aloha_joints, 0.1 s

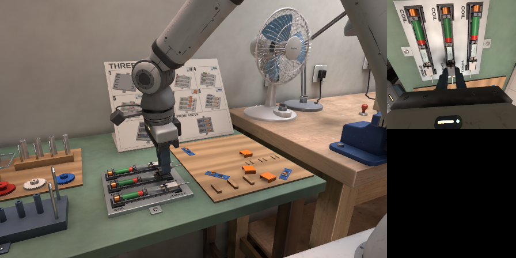R joints -41 23 111 -11 44 -45, 447 299 886, 11 -8 -99, 99 8 10, 17. Torso joints 417. Camera -95 420 1172, 89 -32 -33, -34 -94 0
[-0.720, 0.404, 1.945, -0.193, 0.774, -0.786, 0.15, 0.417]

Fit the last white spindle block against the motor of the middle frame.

[-0.706, 0.426, 1.919, -0.146, 0.810, -0.828, 0.00, 0.417]
